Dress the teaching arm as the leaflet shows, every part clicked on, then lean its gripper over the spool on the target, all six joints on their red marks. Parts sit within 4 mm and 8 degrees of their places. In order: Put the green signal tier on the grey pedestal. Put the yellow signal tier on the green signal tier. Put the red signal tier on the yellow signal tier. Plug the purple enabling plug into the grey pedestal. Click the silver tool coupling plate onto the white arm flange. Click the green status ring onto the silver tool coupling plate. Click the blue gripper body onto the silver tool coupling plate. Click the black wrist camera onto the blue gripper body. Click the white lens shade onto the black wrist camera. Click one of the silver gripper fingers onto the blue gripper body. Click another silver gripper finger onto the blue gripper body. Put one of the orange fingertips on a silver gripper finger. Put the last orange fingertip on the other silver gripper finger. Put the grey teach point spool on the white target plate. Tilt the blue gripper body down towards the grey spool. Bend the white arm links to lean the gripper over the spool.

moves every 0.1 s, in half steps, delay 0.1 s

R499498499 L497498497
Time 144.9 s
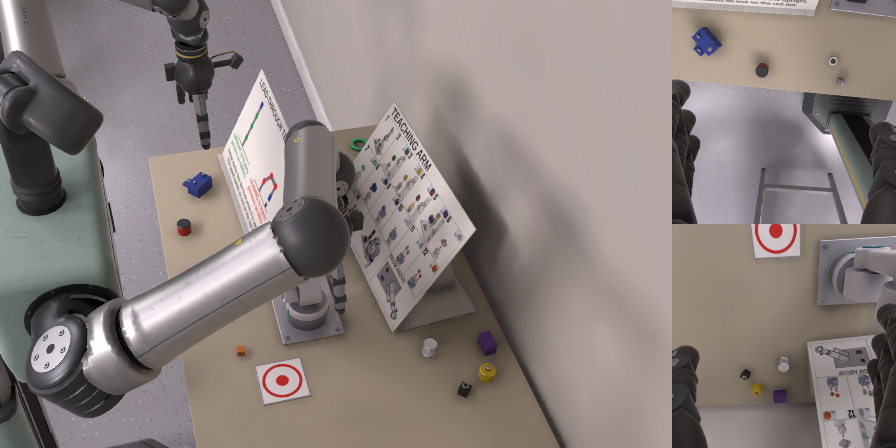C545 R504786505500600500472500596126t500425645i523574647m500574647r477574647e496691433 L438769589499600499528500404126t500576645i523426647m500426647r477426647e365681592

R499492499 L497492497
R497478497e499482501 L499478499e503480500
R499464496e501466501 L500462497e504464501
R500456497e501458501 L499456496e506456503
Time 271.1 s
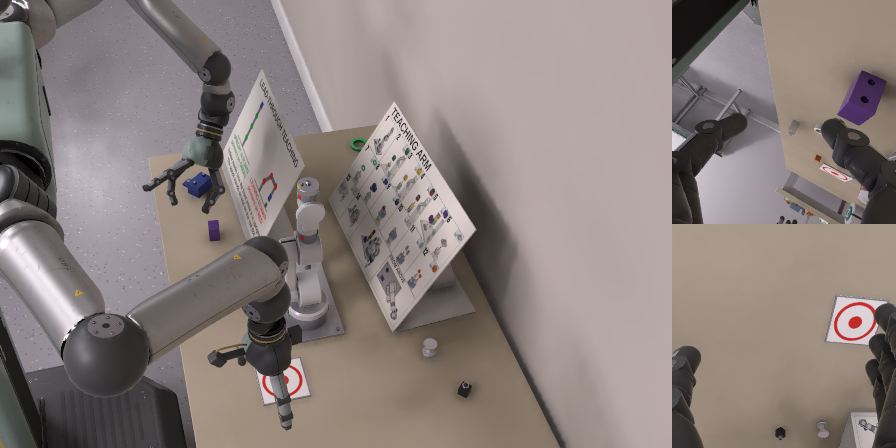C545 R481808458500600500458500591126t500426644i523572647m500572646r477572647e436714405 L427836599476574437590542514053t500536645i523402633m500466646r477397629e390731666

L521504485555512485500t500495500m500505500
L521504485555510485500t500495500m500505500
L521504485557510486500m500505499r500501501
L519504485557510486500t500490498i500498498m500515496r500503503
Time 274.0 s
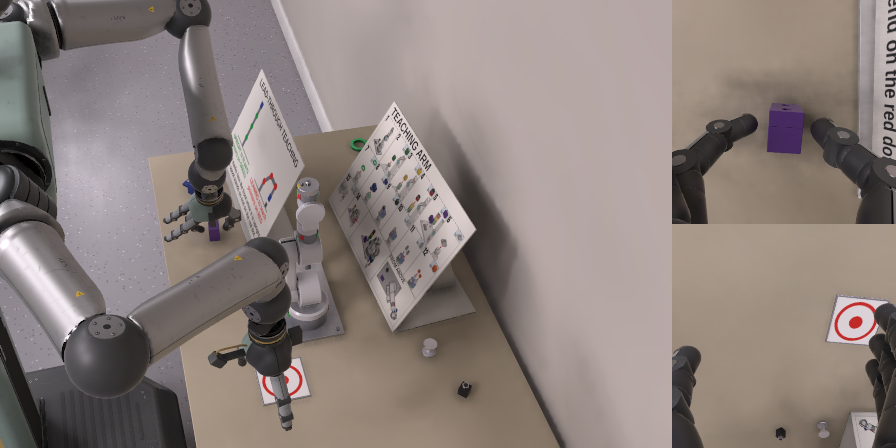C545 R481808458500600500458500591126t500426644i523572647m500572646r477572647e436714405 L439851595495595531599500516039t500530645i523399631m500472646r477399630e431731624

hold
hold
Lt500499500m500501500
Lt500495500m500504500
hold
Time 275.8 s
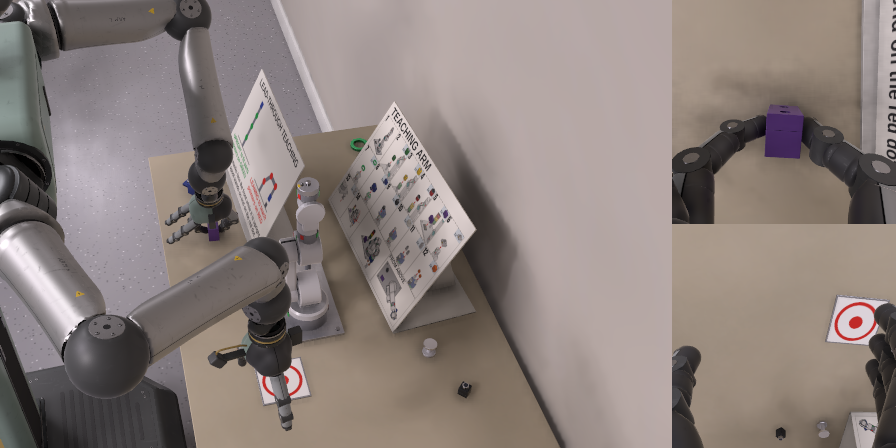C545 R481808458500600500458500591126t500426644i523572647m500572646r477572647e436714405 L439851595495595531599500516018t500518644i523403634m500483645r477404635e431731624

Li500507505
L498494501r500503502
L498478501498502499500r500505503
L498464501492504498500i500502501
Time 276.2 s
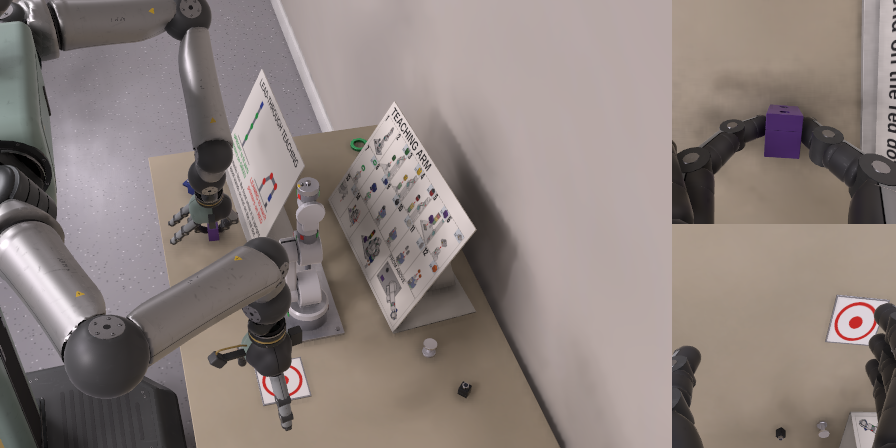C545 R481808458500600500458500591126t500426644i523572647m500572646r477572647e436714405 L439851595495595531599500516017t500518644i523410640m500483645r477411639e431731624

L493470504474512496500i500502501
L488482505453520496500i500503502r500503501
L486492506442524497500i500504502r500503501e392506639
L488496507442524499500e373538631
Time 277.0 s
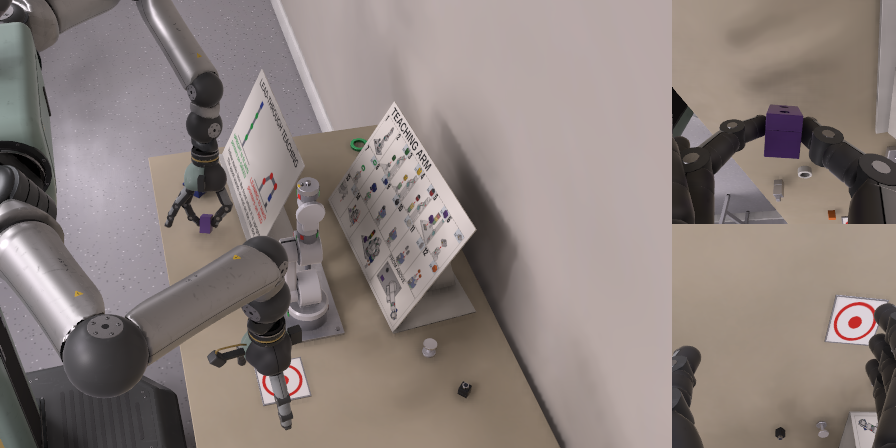C545 R480808458500600500458500591126t500426644i523572647m500572646r477572647e435714405 L435845594496595470599501489017t500518644i523415643m500483645r477420644e398732661

L489500501442524512500i500500499
L487504500445522515500i500501500
L492512500455518512500i500503501
L496518499466514509500i500505502
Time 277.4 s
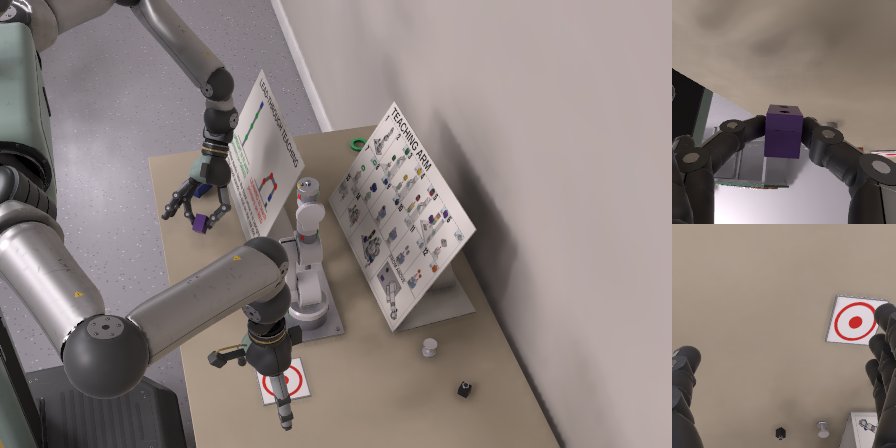C545 R481808458500600500458500591126t500426644i523572647m500572646r477572647e436714405 L432845594480574436596501471017t500518644i523418643m500483645r477423645e395738662

R498498499 L496524499482508505500
L496526499
L496518499
hold
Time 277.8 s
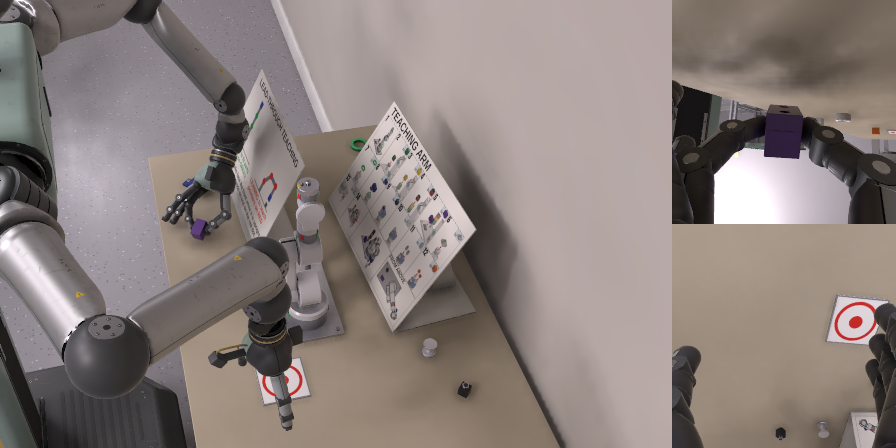C545 R481808458500600500458500591126t500426644i523572647m500572646r477572647e436714405 L432850594472562427594500465017t500518644i523422645m500483645r477423645e400744658

hold
hold
L500502500
L498504501
L498506501
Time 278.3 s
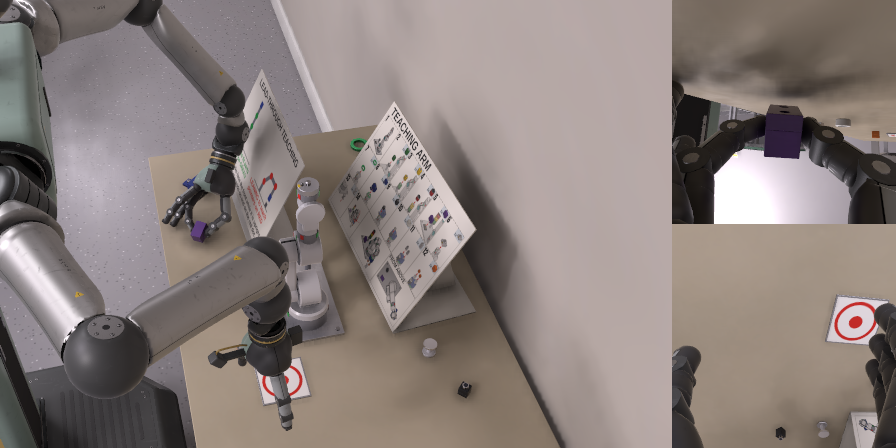C545 R481808458500600500458500591126t500426644i523572647m500572646r477572647e436714405 L432851594473562427594500465017t500518644i523422645m500483645r477423645e400745657

L498506501500500500500
L498506501
hold
hold
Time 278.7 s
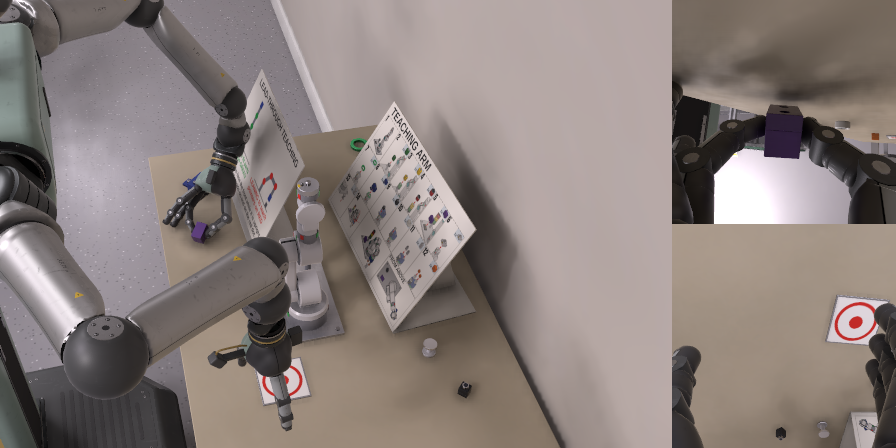C545 R481808458500600500458500591126t500426644i523572647m500572646r477572647e436714405 L432852594472562427594501465017t500518644i523422645m500483645r477423645e401745656

L496502501
L496498501t500484493m500525489
Lt500494498i500501500m500509497
Lt500501500i500499500m500500501
L498500501i500499500m500499500
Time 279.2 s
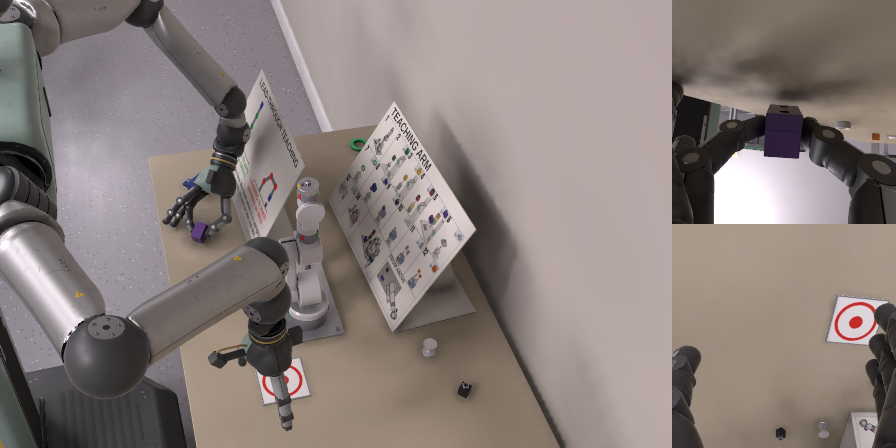C545 R481808458500600500458500591126t500426644i523572647m500572646r477572647e436714405 L432851594472562427594501465018t500518644i523422645m500482646r477423645e401745657

Lt500501500
Lt500501500m500500499
Lt500503500m500498499
Lt500508500i500495497m500493500r500492496
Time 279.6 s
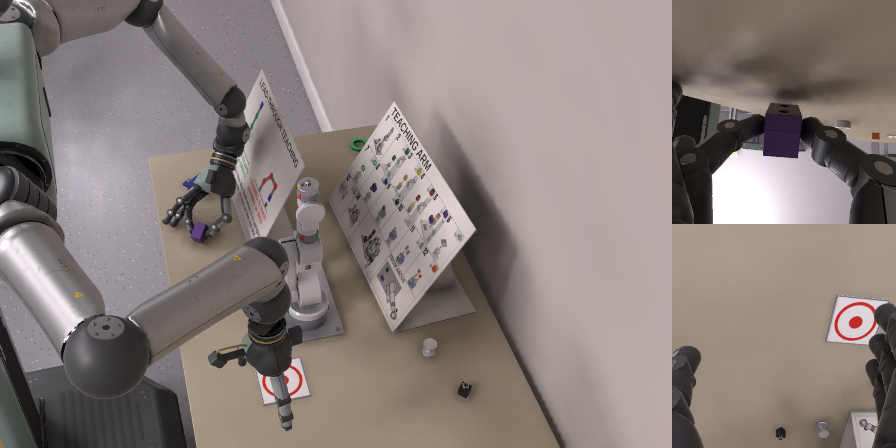C545 R481808458500600500458500591126t500426644i523572647m500572646r477572647e436714405 L432851594472562427594501465022t500520644i523421645m500480646r477423645e401745657

Lt500510500i500482489m500492500r500486492
Lt500507501i500480488m500494501r500486492
Lt500504500i500484489r500487492
Li500491493r500490494
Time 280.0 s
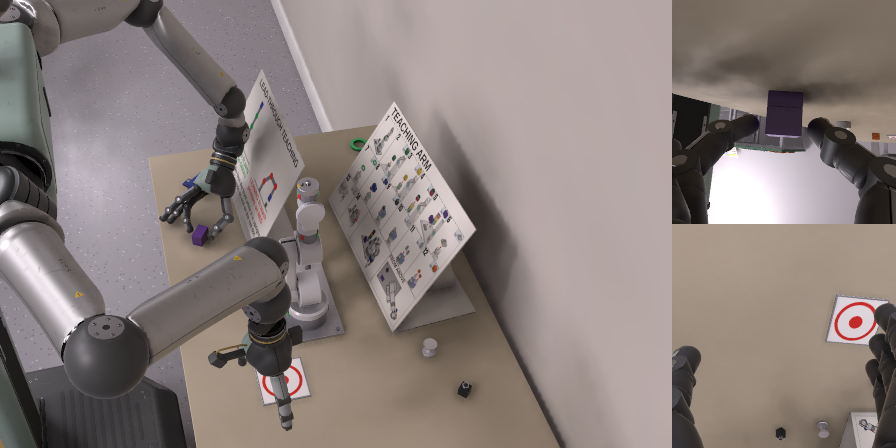C545 R481808458500600500458500591126t500426644i523572647m500572646r477572647e436714405 L432852594472562427594500465037t500528645i523407637m500473646r477411639e401745657

Lt500501500r500492494
Li500497498r500494495
Li500496496
Li500497497
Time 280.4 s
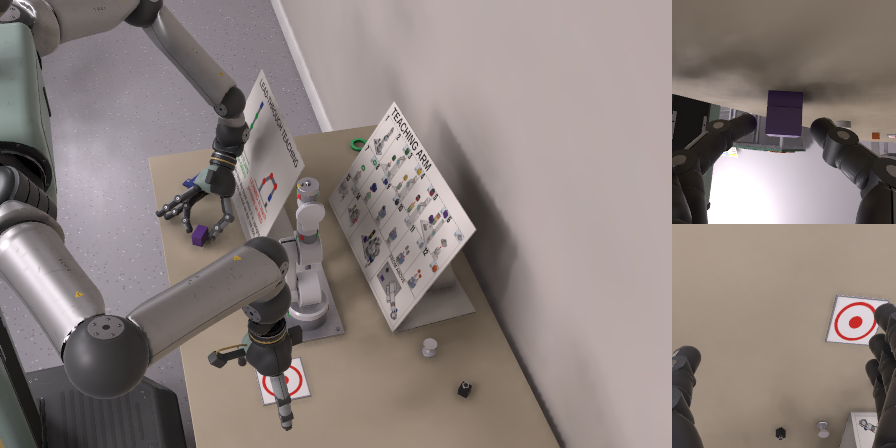C545 R481808458500600500458500591126t500426644i523572647m500572646r477572647e436714405 L432852594472562427594500465040t500529645i523401632m500472647r477401632e401745657

hold
Lr500499499
L498492499
L498486499
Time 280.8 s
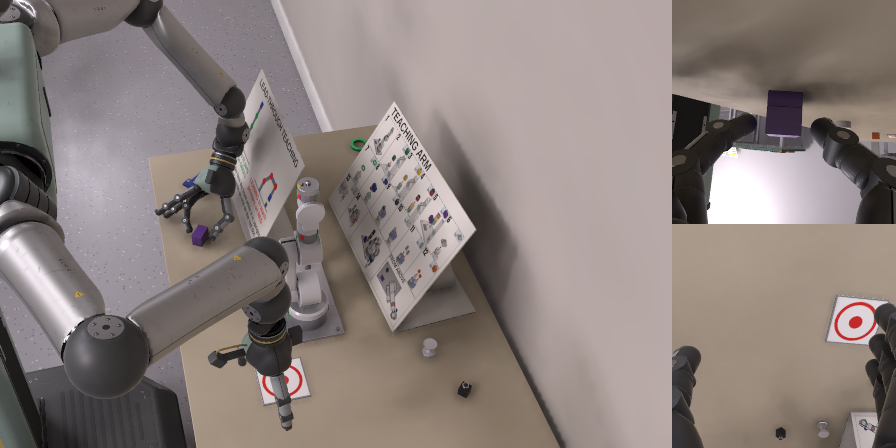C545 R481808458500600500458500591126t500426644i523572647m500572646r477572647e436714405 L432851594472562427594500465040t500529645i523398629m500472647r477398630e401745657

L498478501
L498470501
L499462502502500499500
L498458499507500496500
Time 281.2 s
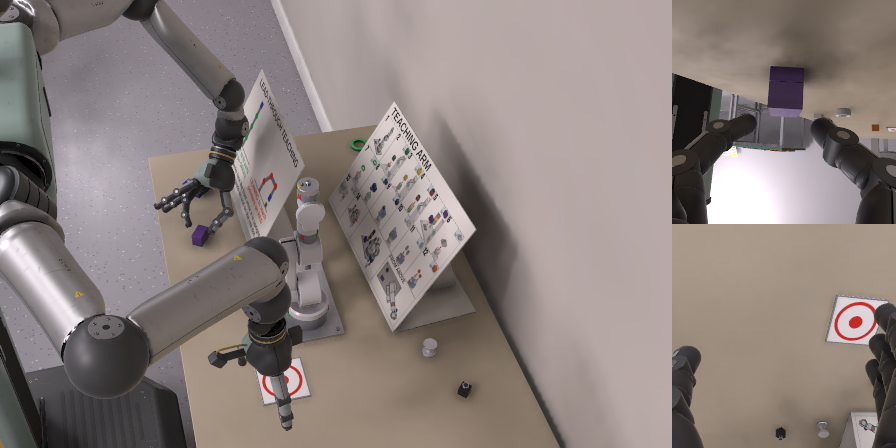C545 R481808458500600500458500591126t500426644i523572647m500572646r477572647e436714405 L432846594473563427594500465040t500529645i523398629m500472647r477398629e399742659

L497466497525502485500
L495478496543504473500
L493484494552504467500e488450513
L493486494552504466500t500501500e503458503
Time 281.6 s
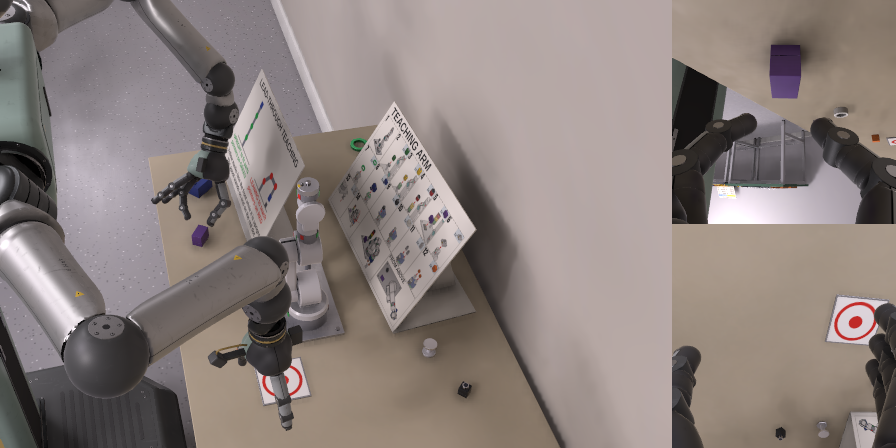C545 R481808458500600500458500591126t500426644i523572647m500572646r477572647e436714405 L432841593482581444593495463040t500529645i523398629m500472647r477398629e395734663

L493488494550502467500e512470495
L493490494550502465500e527476487
L495492494549504462500
L495490494549504462500
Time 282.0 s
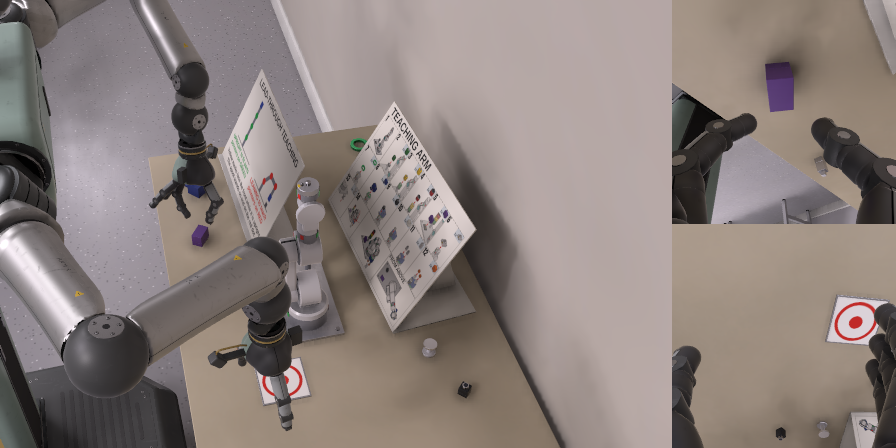C545 R481808458500600500458500591126t500426644i523572647m500572646r477572647e436714405 L431839593505597478589486457040t500530645i523398629m500472647r477398629e396726663

L493492494541502468500e562518454
L496496493531500474500e556530452
L497508497520500483500
L499514498511502491500
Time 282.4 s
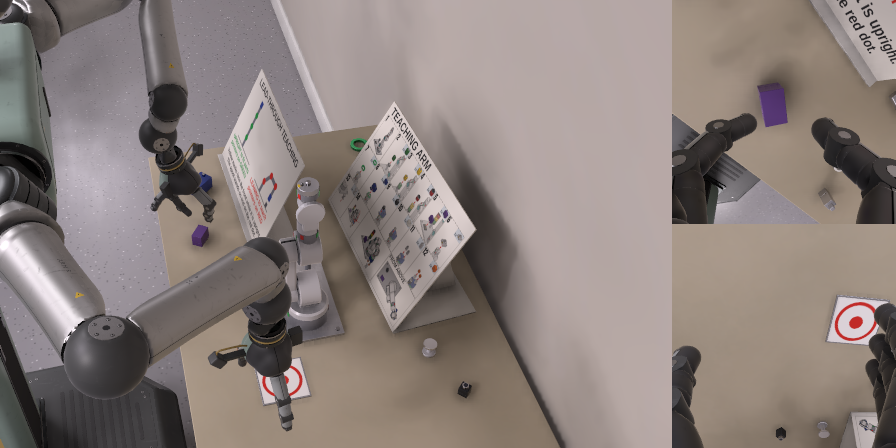C545 R481808458500600500458500591126t500426644i523572647m500572646r477572647e436714405 L430837592526596504585479451041t500530645i523398629m500472647r477398629e408729654

hold
L498504501
hold
hold
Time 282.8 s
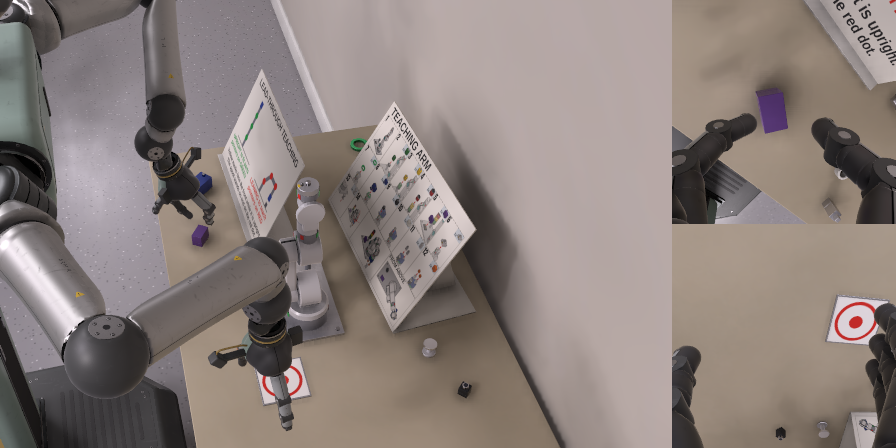C545 R481808458500600500458500591126t500426644i523572647m500572646r477572647e436714405 L431839592528596507584479450041t500530645i523398629m500472647r477398629e412731651

L496516501500498500500
L496532501
L496540501500498500500
L496538499
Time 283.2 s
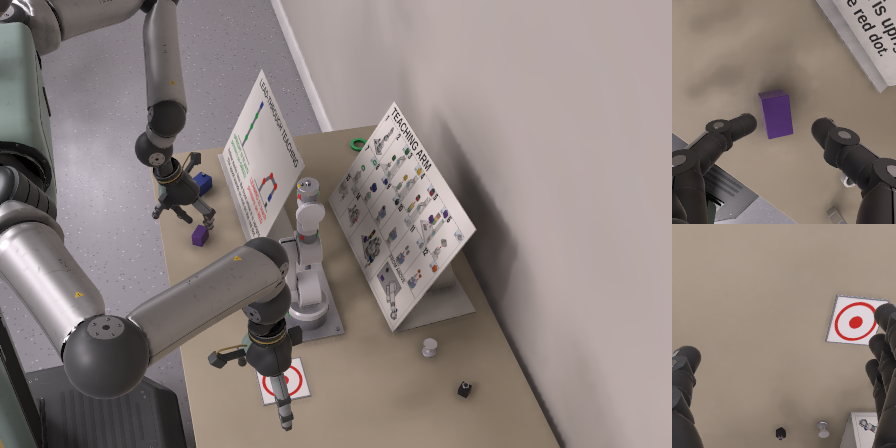C545 R481808458500600500458500591126t500426644i523572647m500572646r477572647e436714405 L430844592528596508584479451041t500530645i523398629m500472647r477398629e412734650

L498532499
L498522501t500499500m500502500e488524505
L498514501m500501500e488520507
L498508501t500492498i500502502m500512497r500502502
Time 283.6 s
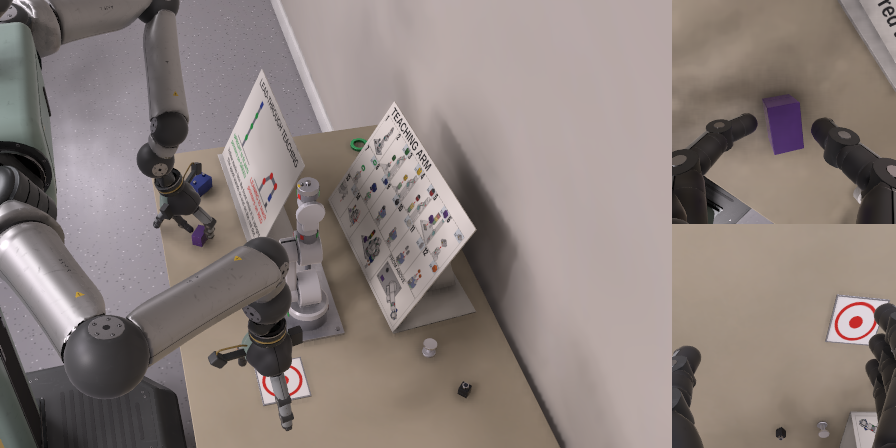C545 R481808458500600500458500591126t500426644i523572647m500572646r477572647e436714405 L430851592528596508585480451040t500530645i523398629m500473647r477398629e411740650

Lt500499500i500499500m500501500r500499500
Lm500501500
Lt500491498i500502502m500513496r500502502
Lt500500501i500501500m500500501r500501500
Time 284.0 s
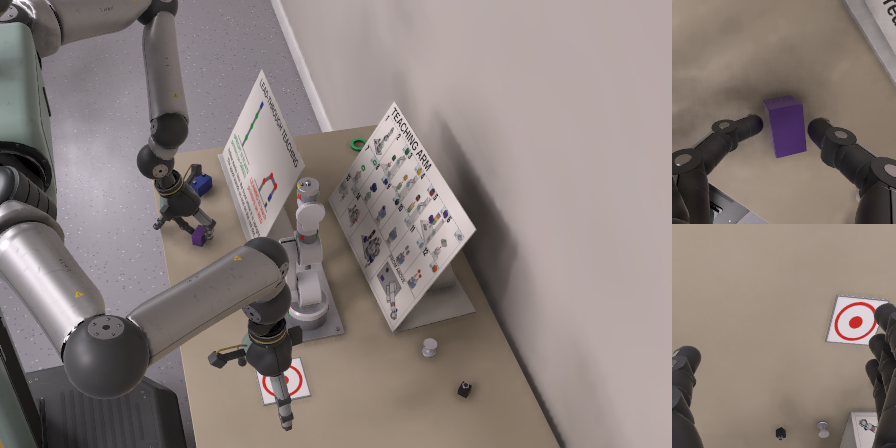C545 R481808458500600500458500591126t500426644i523572647m500572646r477572647e436714405 L430851592528596508585479451033t500527644i523398630m500477646r477398629e410741650

Lt500497501i500499499m500501501r500499499
L498500499500498500500t500496499m500506499r500499499
Lt500479492i500501500m500530486r500501500
Lt500467483i500504503m500545470r500503503
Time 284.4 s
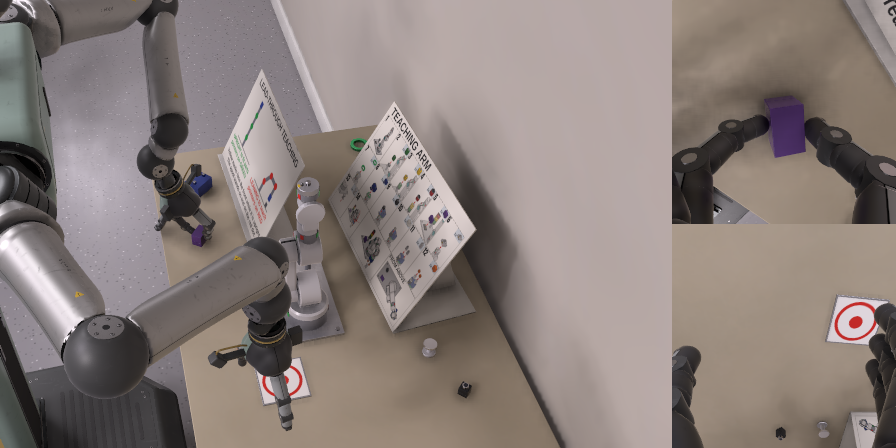C545 R481808458500600500458500591126t500426644i523572647m500572646r477572647e436714405 L430851592528596508585479452022t500523644i523400631m500483645r477400632e410741650

L499498502t500466482i500506505m500545467r500506504
Lt500467482i500505504m500546466r500506504
Li500503502r500506505
Lt500468483i500503502r500507504
Lr500507504
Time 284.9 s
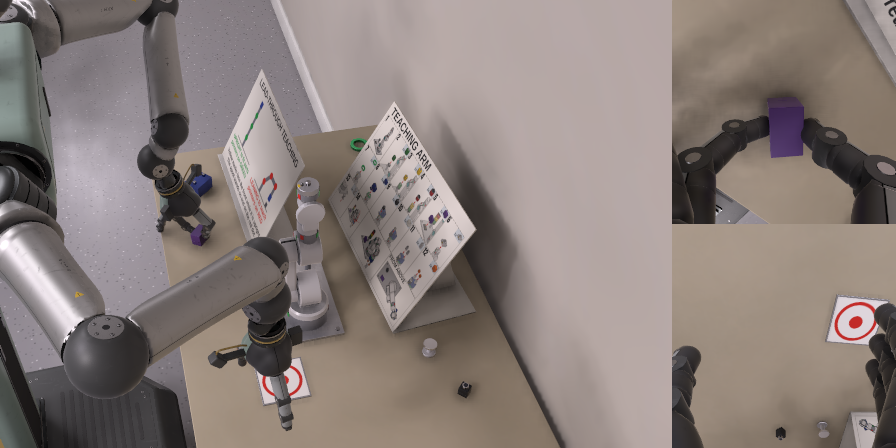C545 R481808458500600500458500591126t500426644i523572647m500572646r477572647e436714405 L430851592527596508585480452017t500519643i523409639m500484645r477406636e410741650

Li500503502r500507504
L500488500i500503502r500507504
L501468498499498498500
L516456480499488498500r500507504
L544458451498474499500r500506503
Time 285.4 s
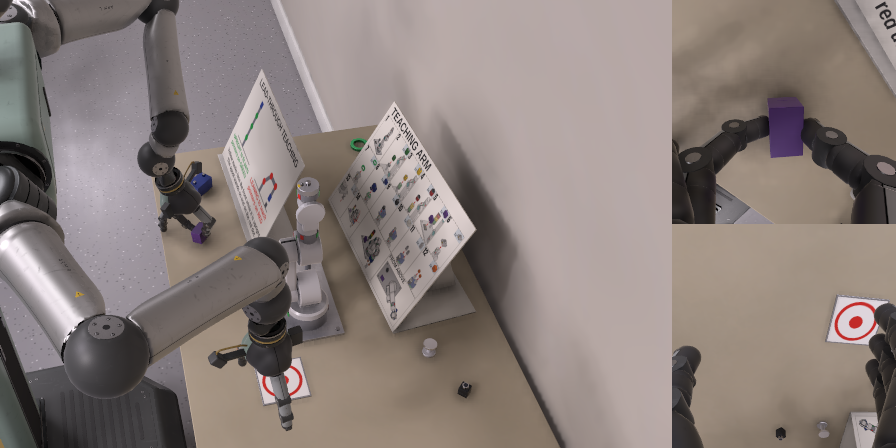C545 R481808458500600500458500591126t500426644i523572647m500572646r477572647e436714405 L430848592528596508585479452017t500519643i523412641m500484645r477413640e411739650

L569470431500464500500r500506503
L579482419500458500500r500505503e586486382
L579488417500454500500e581468370
L579486419500454500500e565462367
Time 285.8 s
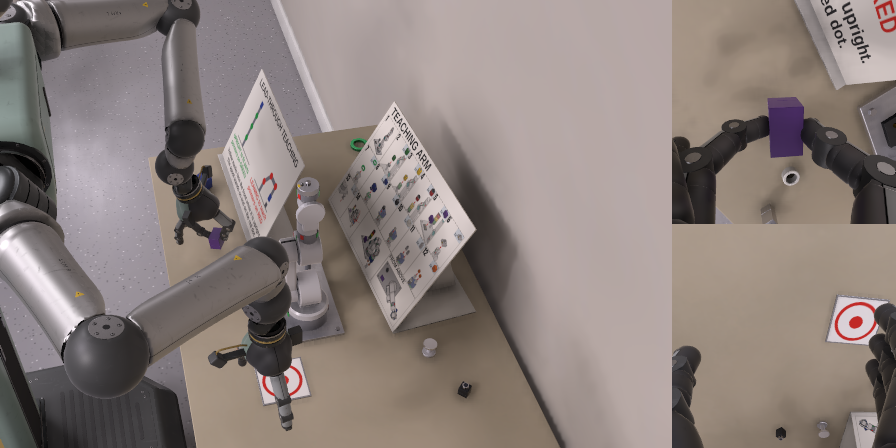C545 R481808458500600500458500591126t500426644i523572647m500572646r477572647e436714405 L444842579525596514594479475017t500519643i523413641m500484645r477420644e426737632

L569486429500460500500e546462382
L558486440498470499500e528472406
L542488458498480499500
L529490473498488499500
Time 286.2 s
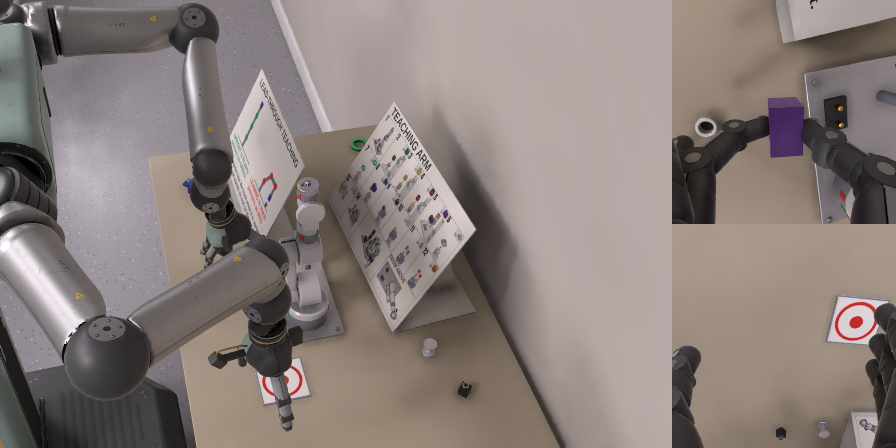C545 R481808458500600500458500591126t500426644i523572647m500572646r477572647e436714405 L460840563520596521598479503017t500519643i523413641m500484645r477421645e437729607

L531496486
L546502499500498500500
L552506507
L544504507
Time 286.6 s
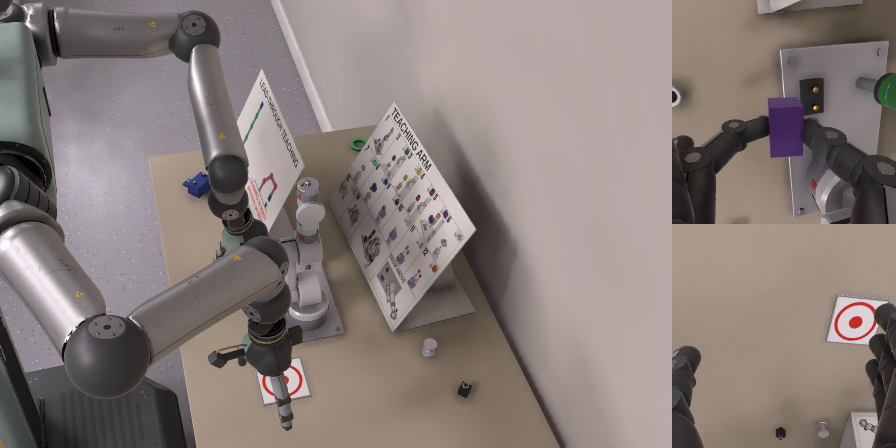C545 R481808458500600500458500591126t500426644i523572647m500572646r477572647e436714405 L469839559519596522597479509017t500519643i523413641m500484645r477422645e438729601

L528502504
hold
hold
hold
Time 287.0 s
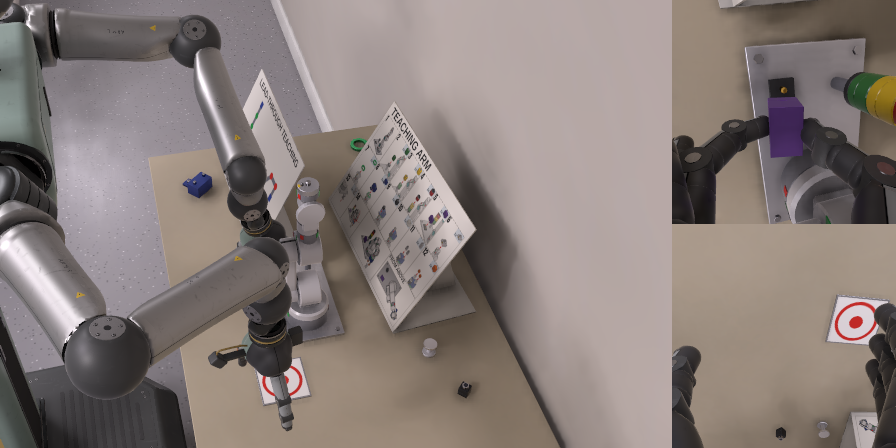C545 R481808458500600500458500591126t500426644i523572647m500572646r477572647e436714405 L476840560518596522597479509017t500519643i523413641m500484645r477422645e438730599

hold
L507502512
L512508522
L507518517
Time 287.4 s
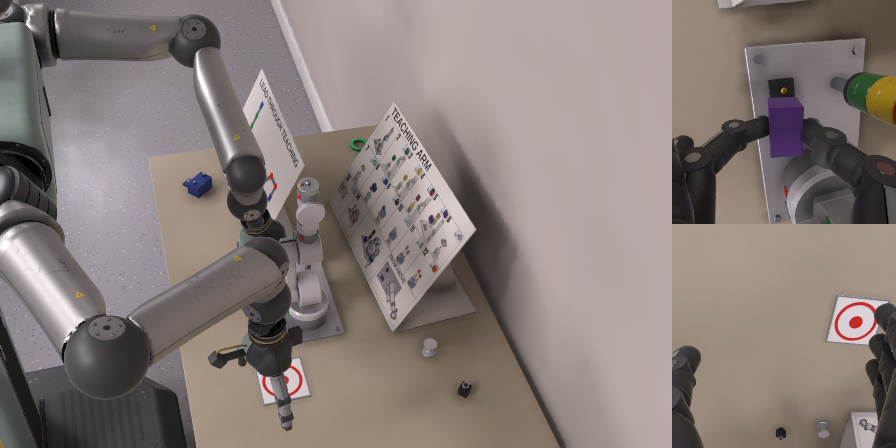C545 R481808458500600500458500591126t500426644i523572647m500572646r477572647e436714405 L477840561519596522597479509017t500519643i523413641m500484645r477422645e438730600

L500522506
L498520499
L498514499
L498506501
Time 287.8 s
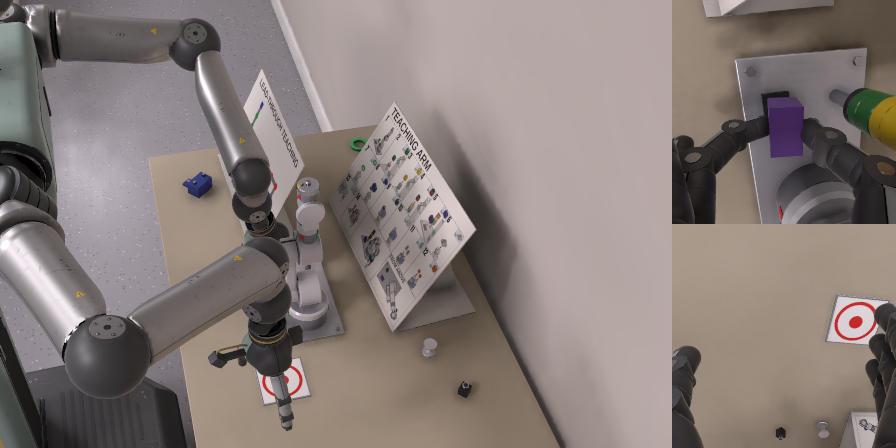C545 R481808458500600500458500591126t500426644i523572647m500572646r477572647e436714405 L478845563519596522597479509017t500519643i523413641m500484645r477422645e437733600

hold
hold
hold
L498504499499498502500
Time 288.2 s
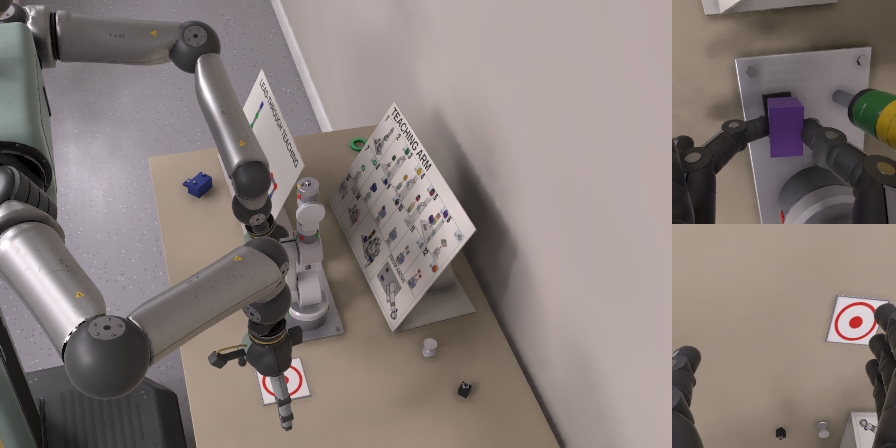C545 R481808458500600500458500591126t500426644i523572647m500572646r477572647e436714405 L478846563519596522597479509017t500519643i523413641m500484645r477422645e437734600

L500510500497494503500
L500512500
L499514502t500469484m500547465r500501500
hold
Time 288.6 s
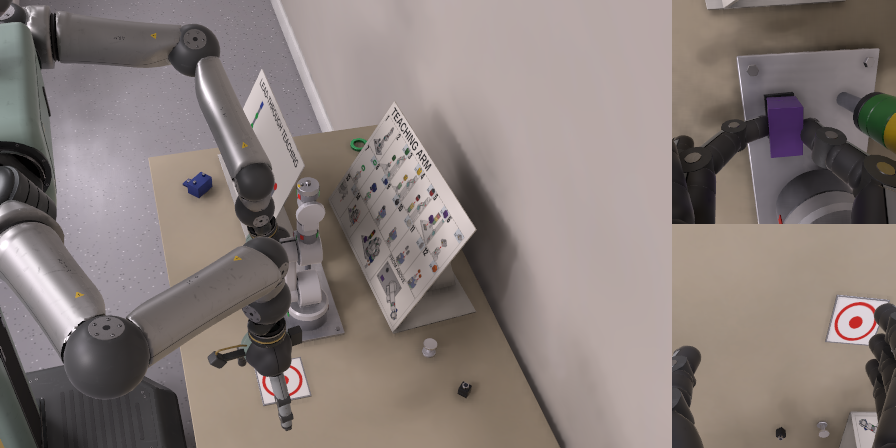C545 R481808458500600500458500591126t500426644i523572647m500572646r477572647e436714405 L478848563517596522597480512017t500519643i523413641m500484645r477422645e437735599

hold
hold
L498508501
L498514501
L498520501
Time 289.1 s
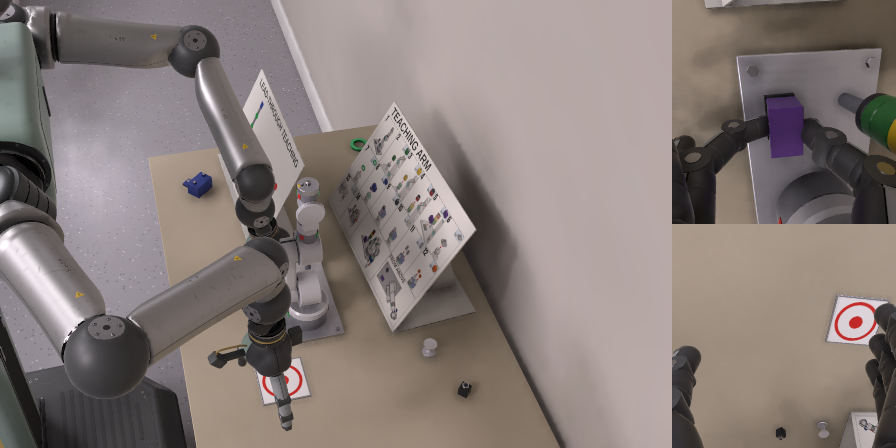C545 R481808458500600500458500591126t500426644i523572647m500572646r477572647e436714405 L478848563517596521597480513017t500519643i523413641m500484645r477423645e437736599

L498522501
L496522501t500468482m500546468
hold
hold
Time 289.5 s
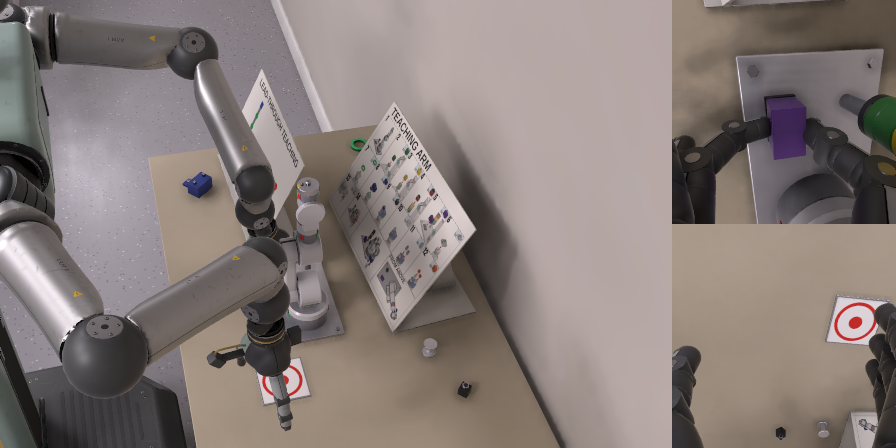C545 R480808458500600500458500591126t500426644i523572647m500572646r477572647e436714405 L478849563517596522597480513018t500521643i523413641m500485644r477423645e437737599

L498512501
L498504501
L498498501
L498492501
L498490501
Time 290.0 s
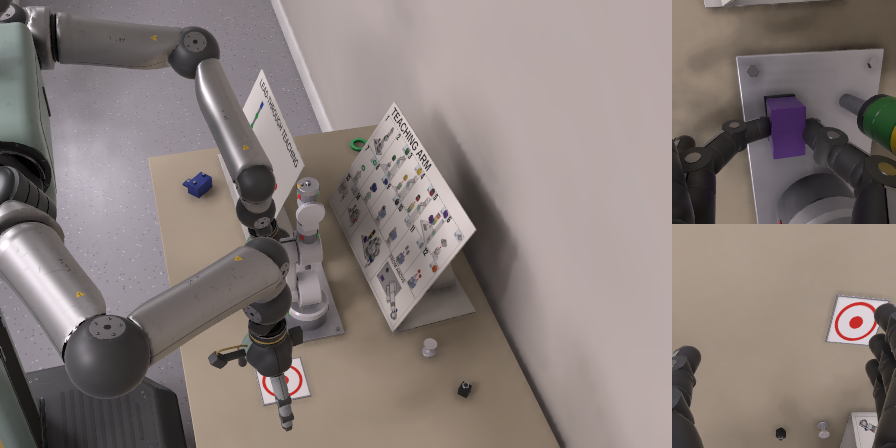C545 R481808458500600500458500591126t500426644i523572647m500572646r477572647e436714405 L478849563516596521597481512018t500521643i523413641m500485644r477423645e437736599

hold
hold
L498496499t500482493m500526487
L498498499t500500499m500501500
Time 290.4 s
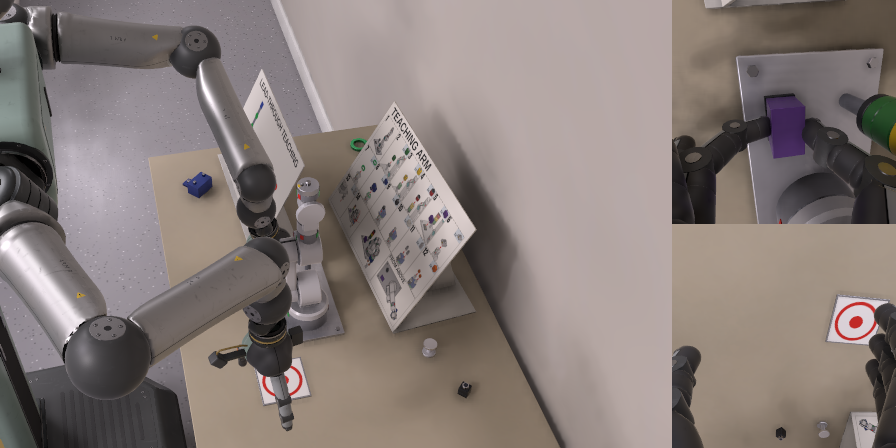C545 R481808458500600500458500591126t500426644i523572647m500572646r477572647e436714405 L478848563516596521597481512018t500521643i523413641m500485644r477423645e437736599

L496498499t500501500m500500501
L494498500
L494496500t500499500m500500499
L494492500t500499499m500500499
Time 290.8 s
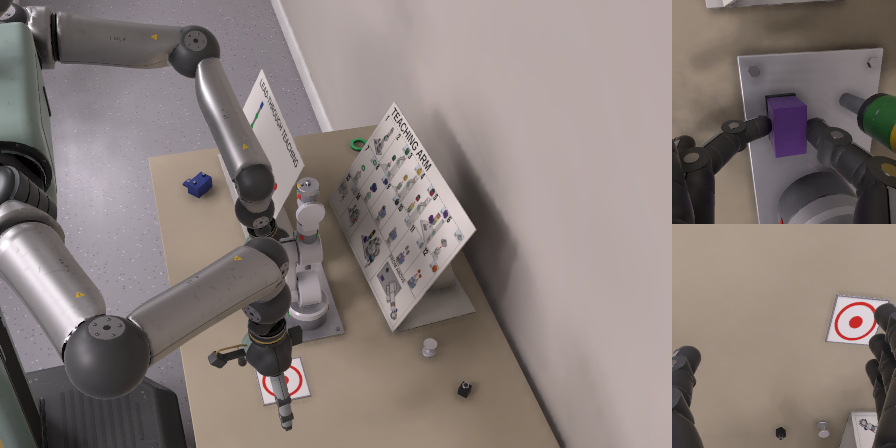C545 R481808458500600500458500591126t500426644i523572647m500572646r477572647e436714405 L478848563517596521597481512023t500524644i523413641m500484645r477423645e437736599

L494486500
L494480500
L494474500t500497499
L490472497i500499499m500499500r500498499
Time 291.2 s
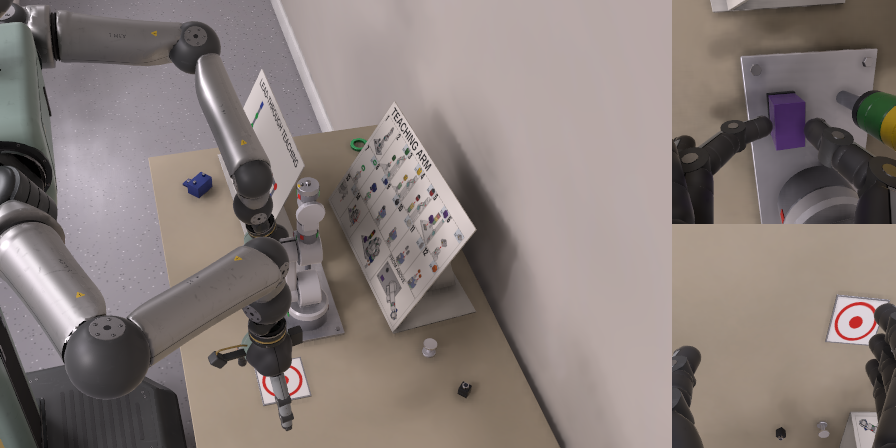C545 R481808458500600500458500591126t500426644i523572647m500572646r477572647e436714405 L477845563517596521597480512022t500524643i523413641m500484644r477423645e437734600

L478470496t500500501i500492494m500495502r500488494
L468466495t500501501i500489492m500494502r500483491
L475456501500494500500i500489492r500484490e501472504
Re503498503 L485446514498486501500t500502501i500492493m500497501r500487491e500460515
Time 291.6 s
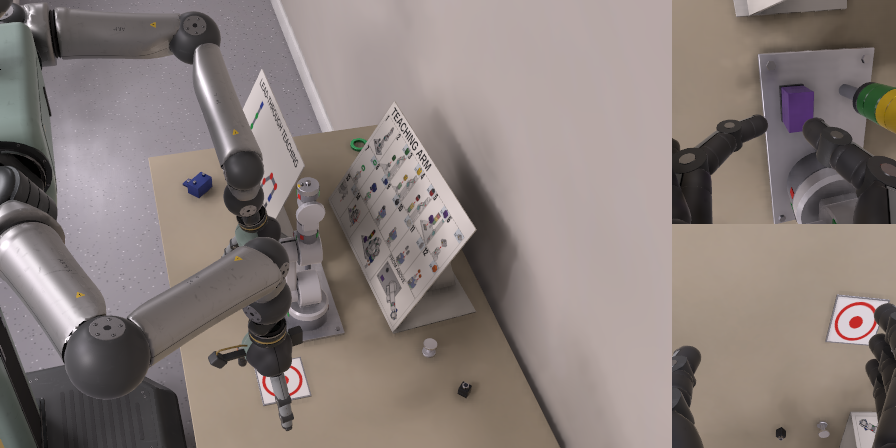C545 R481808458500600500458500591126t500426644i523572647m500572646r477572647e436714405 L472838562517596521597480513027t500524644i523405635m500479646r477410639e437730603

Re501502502 L485434543493470502500i500495496r500491493e492436541
L480426575489452501500i500497497r500494495e481418563
L481424590487442500500m500499500r500497497e469424583
L485436592487440500500t500502500m500497500e463456587
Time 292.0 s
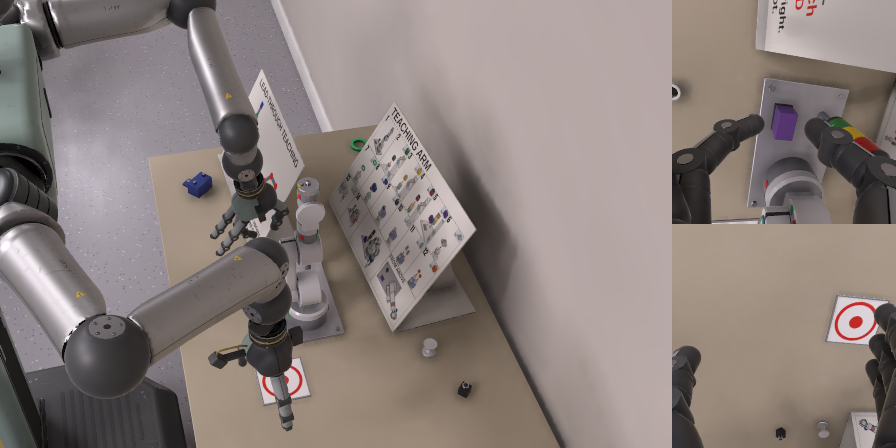C545 R481808458500600500458500591126t500426644i523572647m500572646r477572647e436713405 L469824573511597520590482540030t500525645i523400632m500478647r477399631e435717612

L491446587487440500500t500505500i500496496m500494500r500497497e460460578
L496448584486440498500t500509500i500496496m500491500e455460572
L499448581487442496500t500511500i500497498m500489500e451472573
L502450578489442495500t500510500m500490500e450484569
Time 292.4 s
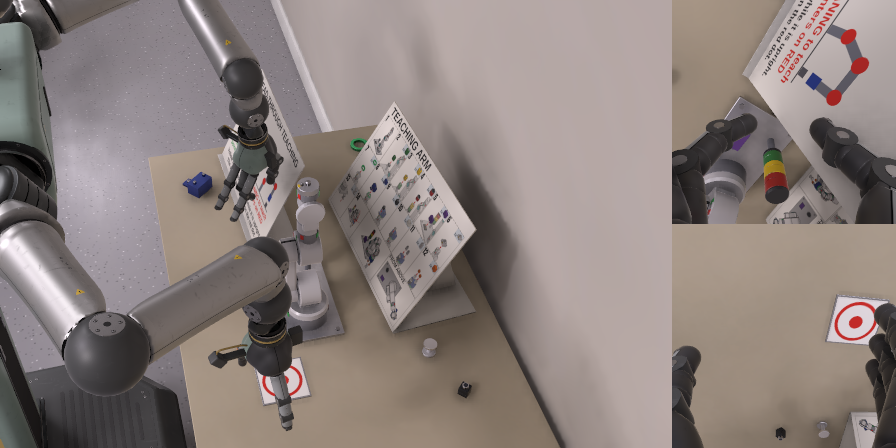C545 R481808458500600500458500591126t500426644i523572647m500572646r477572647e436713405 L467812591505599513563487577042t500530645i523400632m500471647r477400632e426706630

L504452578490440493500i500497497e451488560
L508454578490442491500e450486554
L511454576490442491500i500499499e454474541
L512452577493442489500e457472533
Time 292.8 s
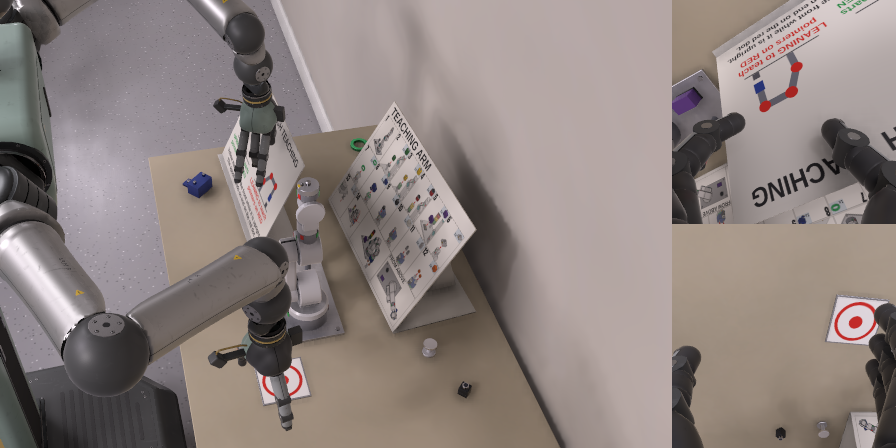C545 R481808458500600500458500591126t500426644i523572647m500572646r477572647e436713405 L469802608506600507522492597057t500538645i523397629m500463647r477400632e414703645

L516450578495440488500e459482532
L520450581495440488500e464494529
L524448587497442489500e468492522
L526446587498444487500e476480510
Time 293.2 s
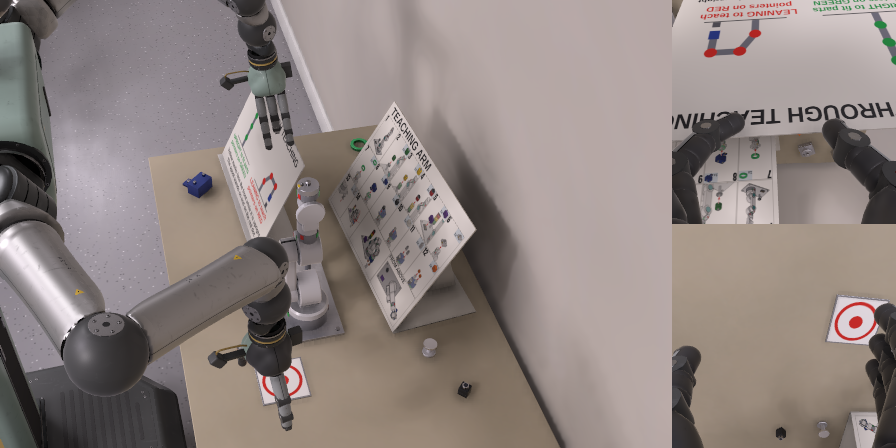C545 R481808458500600500458500591126t500426644i523572647m500572646r477572647e436713405 L474791625512599507477496597058t500538645i523397629m500463647r477400632e404698652

L527450577499452489500e486470498
L525458564500464492500e498478493
L520470546502474494500
L512482529501484496500
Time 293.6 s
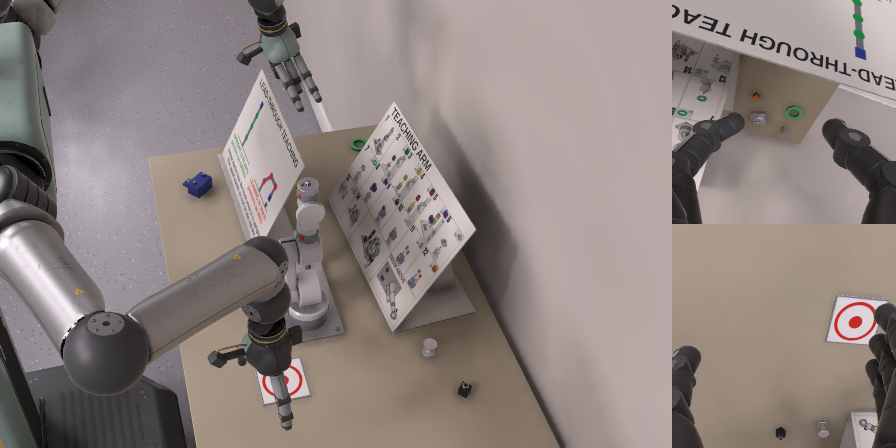C545 R481808458500600500458500591126t500426644i523572647m500572646r477572647e436713405 L480781641516598511446500584058t500538645i523397629m500463647r477400632e400693654

L506490514
hold
hold
hold
hold
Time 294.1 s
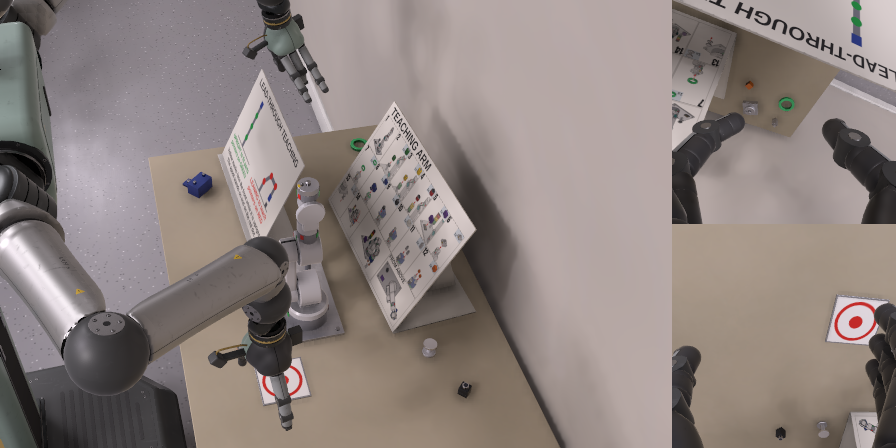C545 R481808458500600500458500591126t500426644i523572647m500572646r477572647e436713405 L482780643517598512442500582058t500538645i523397629m500463647r477400632e400693653

hold
B506500500
B516500500
L501502502 B527500500
B536500500
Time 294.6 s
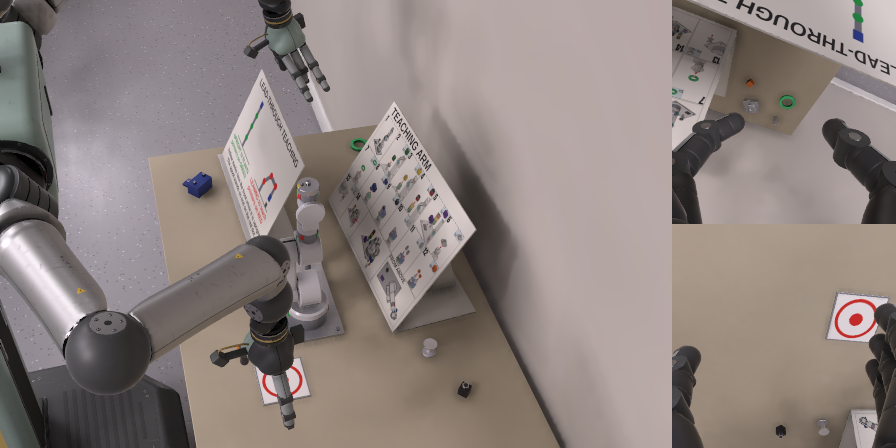C545 R483808459501600500458500591126t500426644i523572647m500572646r477572647e439713406 L484779644517598512442500582058t500538645i523397629m500463647r477400632e403693654

B543499500
B548499500
B550500500
B550500500
